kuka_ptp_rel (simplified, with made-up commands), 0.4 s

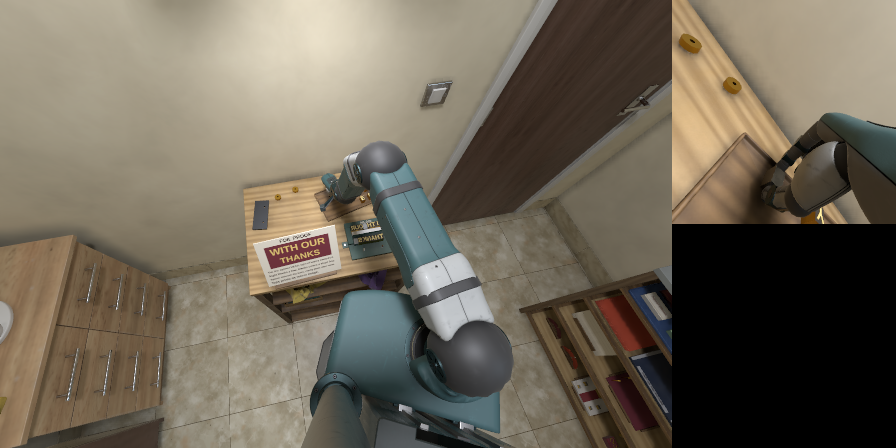R joints -33 79 81 -25 -7, 590 360 23, 17 2 -99, 77 63 14, 10, tips 15 28 125, 15 63 126, 7 43 74. Torso joints 879. Base. Head 14 63. Camera 1 188 950, 44 11 -89, 24 -97 0

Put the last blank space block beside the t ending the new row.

PTP_REL {A1 -0.02, A2 -1.56, A3 1.41, A4 0.13, A5 0.01}
GRIP(0.0)
SET_thumb({thumb_x 0.8, thumb_y 7.5, thumb_z -2.8})
SET_index({index_x 0.8, index_y -6.8, index_z -1.8})
SET_middle({middle_x 0.1, middle_y 0.1, middle_z -3.8})
